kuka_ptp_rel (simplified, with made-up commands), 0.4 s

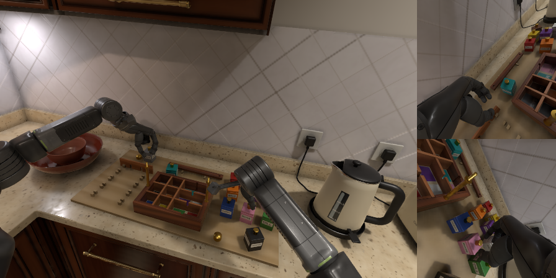R joints 86 48 -66 101 55 -84 21, 571 -256 96, 12 -32 -94, 94 34 0, 14, tips 15 26 124, 15 67 126, 6 43 75, -10 40 66, -21 39 60. L joints 97 29 -76 58 92 -68 6, 663 157 119, -8 -16 -98, -90 43 1, 20, tips 15 -29 124, 24 -64 125, 6 -64 125, -10 -40 66, -22 -39 60. Torso joints 274. Base. Camera 46 -227 588, 85 20 -49, 28 -96 8

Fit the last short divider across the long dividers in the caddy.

R: GRIP(14.1)
L: PTP_REL {A1 -0.21, A2 5.14, A3 -4.24, A4 7.06, A5 -10.02, A6 2.98, A7 18.73}
L: GRIP(19.8)
